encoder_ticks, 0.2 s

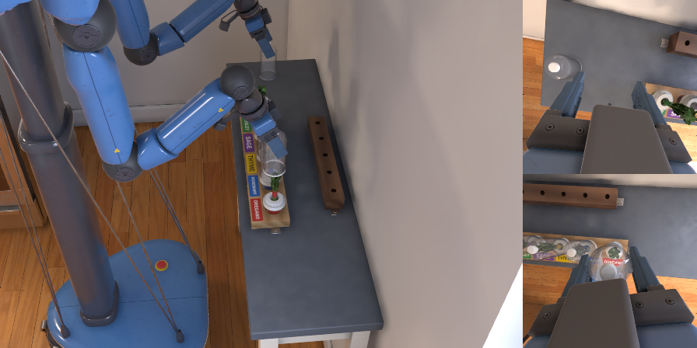R joints -7 -3 134 3 -106 -6, 448 -157 1108, 40 10 -91, 25 -97 0, 58. L joints 25 1 115 11 -94 -23, 482 362 1036, 41 -1 -91, 0 -100 1, 73. Torso joints 834. Base. Camera 309 -1296 2147, 7 71 -71, 100 -9 0
1964,2011,3568,2082,838,1985,58,2337,2057,3354,2168,980,1790,73,834,0,0,2048

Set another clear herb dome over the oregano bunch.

1964,2011,3568,2081,838,1985,52,2409,2098,3269,2190,1013,1718,73,835,0,0,2048
